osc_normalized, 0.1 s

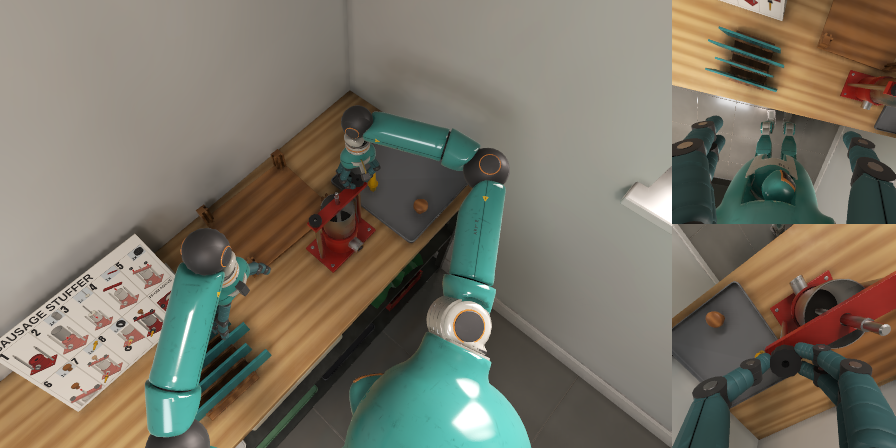R 451 -484 1052, 0 0 -100, 64 77 0, 24, tips 0 -21 146, 12 19 146, -12 21 146. L 438 -30 1228, 0 0 -100, 0 -100 0, 126, tips 0 75 145, 12 -74 147, -12 -74 147. Base. Camera 90 81 2076, 29 -36 -88, -84 -54 -6

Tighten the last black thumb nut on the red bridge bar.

[0.002, -0.002, 0.000, -0.001, 0.001, -0.089, 0.85, 0.000, -0.051, 0.013, 0.000, 0.030, 0.006, 0.000, 0.031, 0.006, 0.000, 0.000, 0.000, 0.000, 0.000, 0.000, -1.00, 0.000, 0.000, 0.000, 0.000, 0.000, 0.000, 0.000, 0.000, 0.000, 0.000, 0.000, 0.000]
